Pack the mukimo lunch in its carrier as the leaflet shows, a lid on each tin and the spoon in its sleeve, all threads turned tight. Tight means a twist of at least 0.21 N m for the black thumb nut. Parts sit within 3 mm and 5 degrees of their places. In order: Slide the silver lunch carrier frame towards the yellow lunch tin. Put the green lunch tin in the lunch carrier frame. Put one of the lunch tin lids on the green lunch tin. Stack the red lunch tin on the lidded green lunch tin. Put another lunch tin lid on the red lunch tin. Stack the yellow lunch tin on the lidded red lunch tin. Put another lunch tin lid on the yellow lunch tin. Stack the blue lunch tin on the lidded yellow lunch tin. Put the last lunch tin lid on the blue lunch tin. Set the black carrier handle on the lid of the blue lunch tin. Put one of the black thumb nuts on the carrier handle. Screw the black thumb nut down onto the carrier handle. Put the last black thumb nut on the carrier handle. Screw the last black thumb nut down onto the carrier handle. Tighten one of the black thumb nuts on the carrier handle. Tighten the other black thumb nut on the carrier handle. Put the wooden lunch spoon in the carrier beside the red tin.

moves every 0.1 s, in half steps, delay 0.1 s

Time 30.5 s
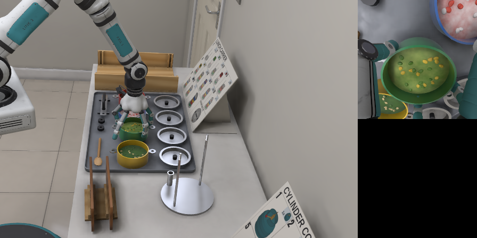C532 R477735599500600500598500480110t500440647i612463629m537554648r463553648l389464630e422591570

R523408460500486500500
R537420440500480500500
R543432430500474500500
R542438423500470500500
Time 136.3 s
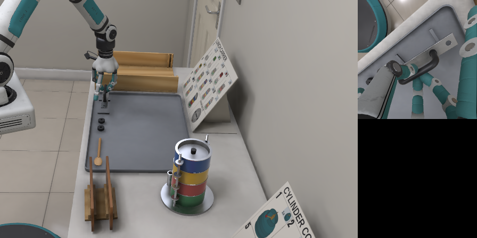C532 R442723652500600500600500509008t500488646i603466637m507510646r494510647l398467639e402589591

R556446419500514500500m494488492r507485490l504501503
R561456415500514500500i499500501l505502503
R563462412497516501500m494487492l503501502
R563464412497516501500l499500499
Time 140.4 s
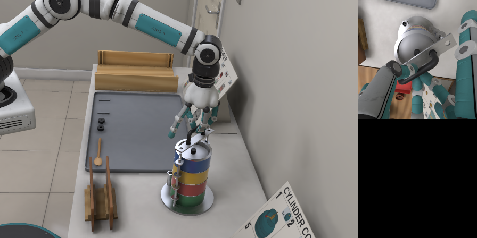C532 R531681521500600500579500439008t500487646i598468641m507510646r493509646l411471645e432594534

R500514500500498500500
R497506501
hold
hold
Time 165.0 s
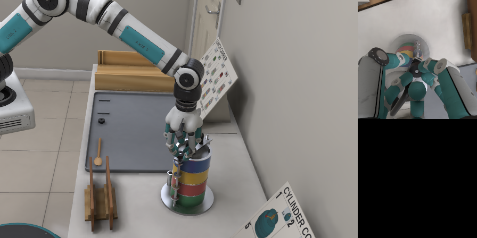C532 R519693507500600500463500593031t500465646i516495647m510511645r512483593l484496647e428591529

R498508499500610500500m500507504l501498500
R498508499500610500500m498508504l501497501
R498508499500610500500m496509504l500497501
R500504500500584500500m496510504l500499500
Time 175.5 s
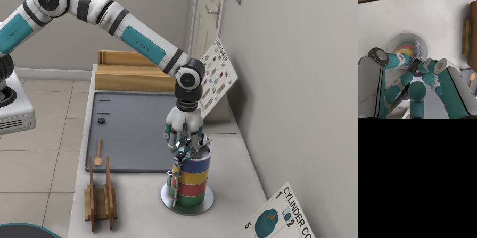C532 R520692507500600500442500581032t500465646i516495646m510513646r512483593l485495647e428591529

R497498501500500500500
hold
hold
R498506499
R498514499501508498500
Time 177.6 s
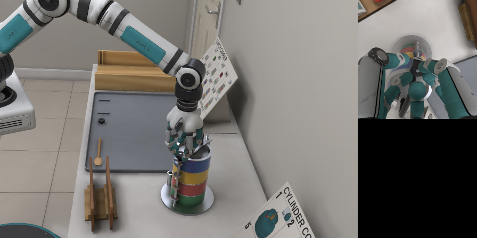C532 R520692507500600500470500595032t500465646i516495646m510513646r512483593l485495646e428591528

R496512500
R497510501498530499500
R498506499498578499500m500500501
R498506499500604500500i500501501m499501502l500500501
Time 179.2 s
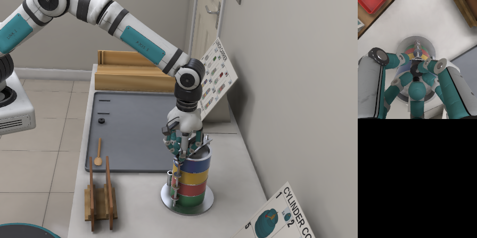C532 R520692507500600501483500599032t500465646i515494646m510513646r512483593l484495646e428591528

R497504501498420499500
R497512501498464499500
R497512501500518500500
R497508501500570500500i500501500
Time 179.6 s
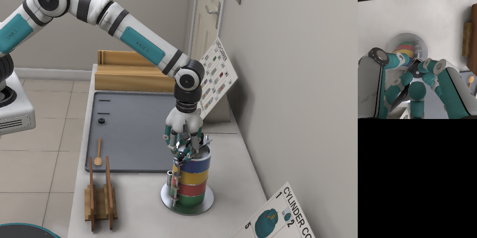C532 R520693507500600500442500582032t500465646i515495647m510513646r512483593l485496647e428591529

R497508501500602500500l500498500
R497508501500610500500i501502500m499501501l500497500
R497508501502610501500i502503499l500496499
R498508499502610501500i502504499m498502501
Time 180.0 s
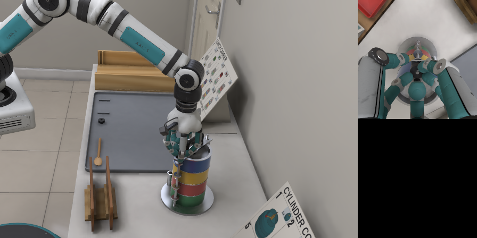C532 R520693507500600500509500600032t500465646i515494647m510513646r512483593l484495646e428591529

R498506499500604500500i502504500m499502502l500497500
R498498499500566500500
R498492499500520500500i499497501m501502501l500504502
R498492499500462500500m501503500l500505501
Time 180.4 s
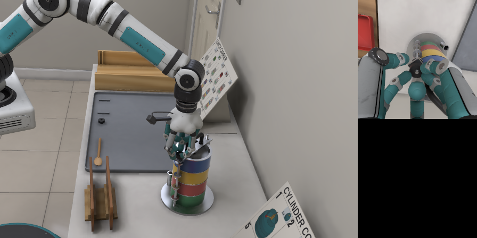C532 R520693507500600500562500578031t500465646i517498646m509513647r512483593l484492646e428591528

R498492499498416499500l501503500
R497494501499396497500m501500499l501500499
R497496501500392500500m500499500
R497498501500392500500
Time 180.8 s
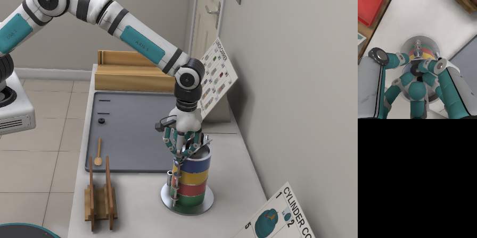C532 R520692507500600500507500600033t500465646i516495647m510514647r512483593l485496647e428591529

R497500501500392500500
R497504501500412500500
R498510499500454500500
R498512499500508500500
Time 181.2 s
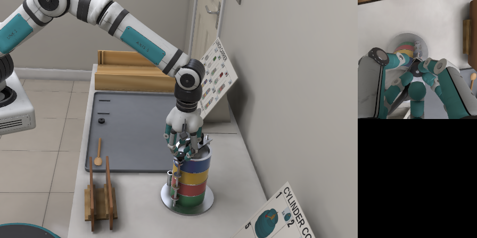C532 R520693507500600500442500581032t500465646i516495647m510513647r512483593l485495646e428591529

R498508499500562500500
R498508499500596500500l500499500
R498508499500608500500m499501500l500497501
R498508499500612500500i499501500m498502501l500496501
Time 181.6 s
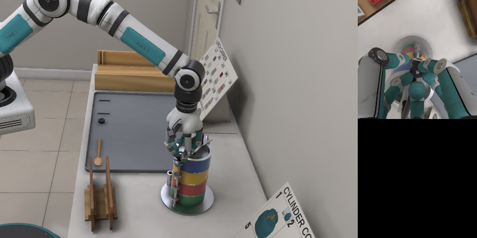C532 R520693507500600500485500599032t500465646i516494647m510512646r512483593l485496646e428591528

R498508499500612500500i499502500m497502501l499496501
R497506498500608500500m496503501l499495501
R497502498500574500500
R498494499i500500499m501501500l500502500
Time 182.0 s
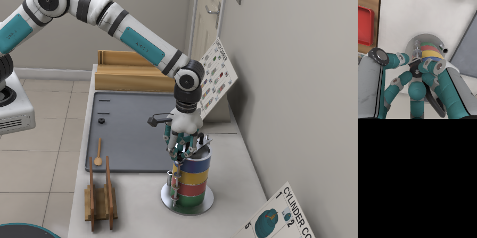C532 R520693507500600501558499581031t500465646i515495647m509513647r512483593l485492647e428591528

R498492499498472499500
R498492499498424499500i501499500
R497494501500400500500
R497496501500392500500
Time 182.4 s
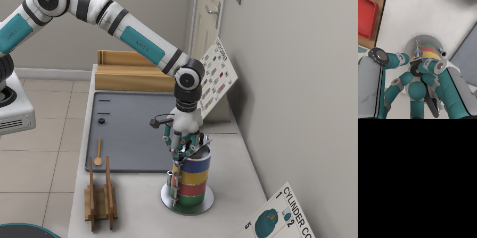C532 R520692507500600500531500595032t500465646i515495646m510514646r512483593l484495647e428591529

R497498501500392500500
R497500501500392500500
R497502501500404500500
R497508501500444500500
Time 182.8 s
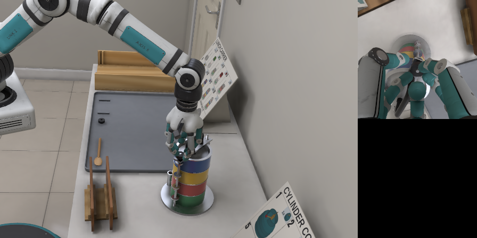C532 R520693507500600500454500589032t500465646i516495646m510514647r512483593l484495647e428591528

R497512501500496500500
R498508499500552500500
R498506499500592500500i500500501m499499500l500499500
R497506501500608500500l501497500
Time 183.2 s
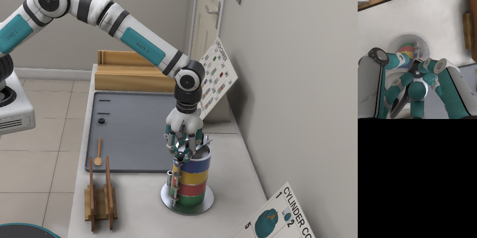C532 R520694507500600500463500593032t500465646i515495646m510513646r512483593l484496647e429591528

R497506501500610500500i501501502m497499501l501496500
R497506501500610500500m497499501l501495500
R498506499500610500500i502502501m496500500
R498502499500584500500i503503501l501498500
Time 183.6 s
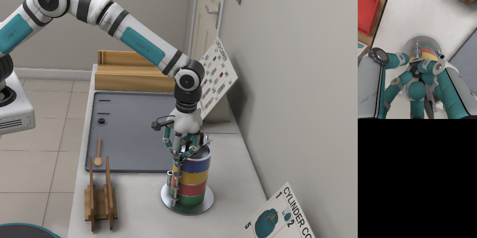C532 R519693507500600500540500592031t500465646i514494647m509513647r512483593l485493647e428591528

R498496499500540500500
R498492499500484500500i501500499m501501499l499505500
R498492499500432500500i499498498m503501498
R498494499501402498500i499498499m503500499l499503500
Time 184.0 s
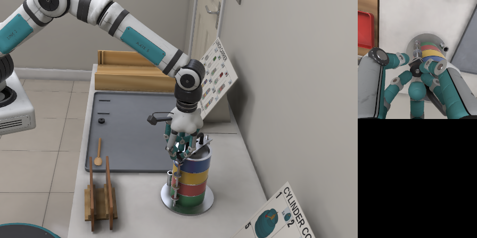C532 R520693507500600500552500586031t500465646i516496647m508513647r512483593l485494647e428591528

R497496501501392498500m501500500
R497498501498392499500m500500501
R497498501498392499500
R497500501500400500500
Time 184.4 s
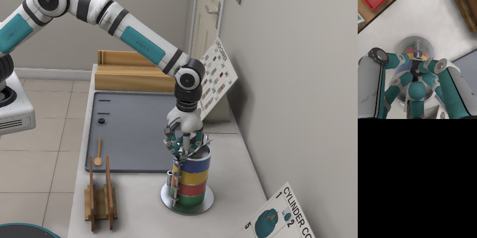C532 R520693507500600500475500597032t500465646i516495646m510513646r512483593l484496647e428591528

R497498501500436500500
hold
R497498501
hold
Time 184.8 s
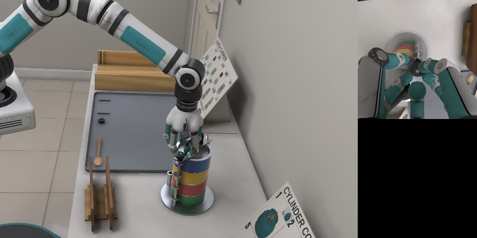C532 R520693507500600500441500581032t500465646i516495646m510513647r512483593l484496647e428591529

R498500499
R498506499
R497512501500506500500
R496508500500544500500
R497508501500584500500l501499500
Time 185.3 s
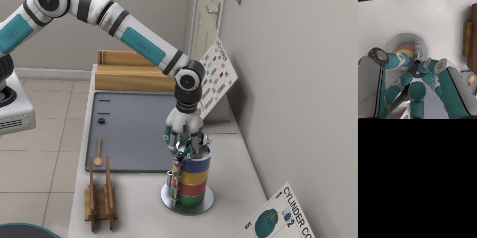C532 R520694507500600500442500582032t500465646i516495646m510513646r512483593l484496647e428591528

R497508501500604500500i500501501m499501501l502498500
R497508501500610500500i500502501m498502501l502497500
R498508499500610500500m497503502l502497500
R498508499500610500500i499503501m497503502l503497500
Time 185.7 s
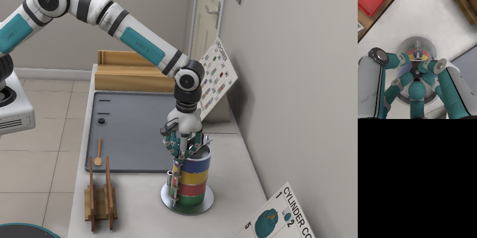C532 R520694507500600500508500600032t500465646i515495647m510512646r512483593l484495647e428591528

R498504499500590500500m497504502
R498498499500548500500i500500499m501501499l499502499
R500494500500494500500i501499498l497505499
R500494500500440500500i502497498m503500498l498503500
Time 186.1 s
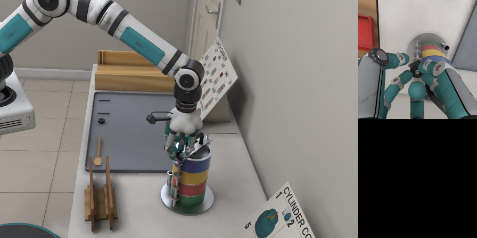C532 R519693507500600500563500578032t500465646i515496647m508514647r512483593l486493647e428591528

R497494501501406498500i501498499m501500500
R496496500501394498500
R496496500500392500500i500501501m499500501l501499500
R497498501500392500500i499501501
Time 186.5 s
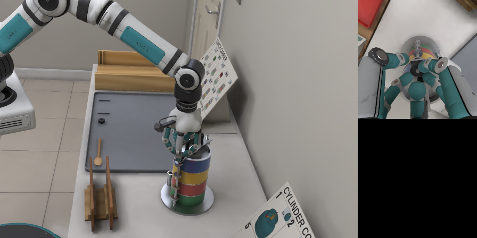C532 R520693507500600500509500600032t500465646i516494645m510514646r512483593l484496647e428591528

R499500502500394500500
R497506501500428500500
R497512501
R498510499498514499500
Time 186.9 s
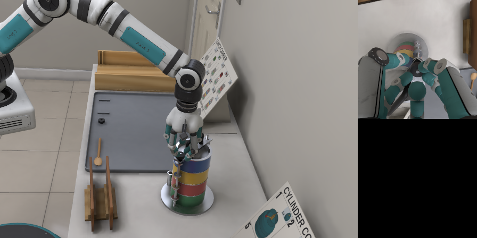C532 R520693507500600500443500582032t500465646i515495646m510513647r512483593l485495647e428591528

R498508499498542499500
R498508499500558500500
R498508499501562498500i501501500m499501501l500498500
R498508499500562500500i501502501m498501502l501497501
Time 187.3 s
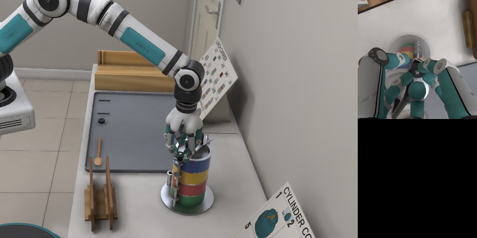C532 R520694507500600500463500593032t500465646i515494646m510513646r512483593l484496646e428591528

R498506499500560500500m497502502l501496501
R498502499500542500500m497503502
R498496499
R498494499i499499499m500502499l499503499
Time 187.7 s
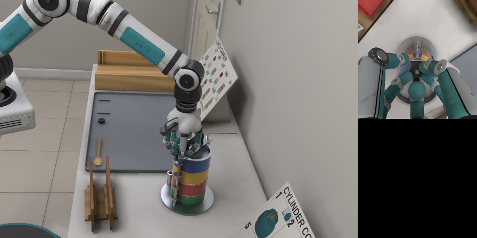C532 R519693507500600500501500600031t500465646i516496647m509512647r512483593l485493647e428591528

Rm502501498
Rm502499498l499502499
Rm501500500
hold
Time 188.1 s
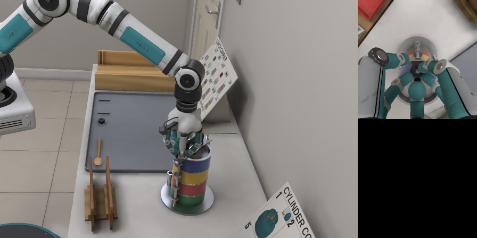C532 R520693507500600500502500600032t500465646i515495646m510514646r512483593l484495646e428591528

hold
R497478501t500507500i511496500m507509500r487518538l489496500
R496458502500502500500r475535551
R487446511500504500500i510497500r475535544
R473450523500506500500r481527521
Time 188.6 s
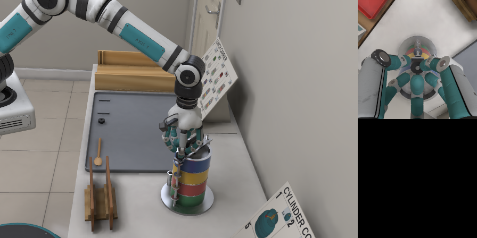C532 R519689507500600500503500600023t500470646i522493646m514519646r503495624l478493646e427590529

R448460546500512500500r490513507
R429474567500520500500r495506503
R422488579500522500500
R422498582500522500500
